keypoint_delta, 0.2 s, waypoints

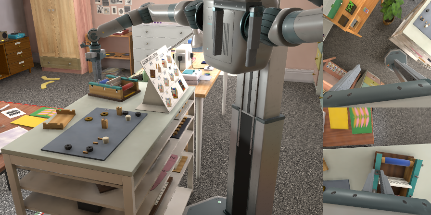R -397 577 1891, 0 100 0, 50 0 86, 20. L 182 202 840, 0 100 0, -45 0 89, 128. Base. Camera 698, -1 38 92, 100 2 0

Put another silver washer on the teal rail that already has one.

R501507500508499517488499483 L500500500501500500501500500 B500500500
